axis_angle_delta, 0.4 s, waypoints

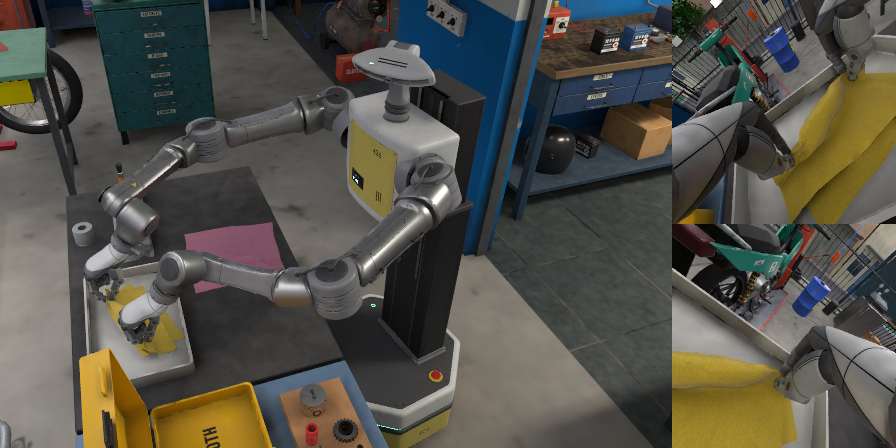R 841 -85 38, 0 0 -100, 98 -18 0, 0, tips 18 45 132, 18 61 134, 7 48 68, -12 47 60. L 806 94 37, 0 -1 -100, -98 18 0, 0, tips 17 -42 134, 18 -58 135, 7 -49 68, -11 -46 60. Base. Camera 930 1114 1108, -42 -67 -61, -86 51 3

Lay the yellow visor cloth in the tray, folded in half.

right position: 0.1 0.0 -0.1; rotation: 0.40 0.91 -0.09 0.8; thumb: 0.1 1.4 -0.5; index: 0.2 -1.6 -0.7; middle: 0.0 0.0 0.0; ring: 0.0 0.0 0.0
left position: 1.4 0.1 -0.6; gripper: 0.1; thumb: 0.2 -1.7 -0.7; index: 0.3 1.7 -0.7; middle: 0.0 0.0 0.0; ring: 0.0 0.1 0.1
base: -0.1 0.0 0.0
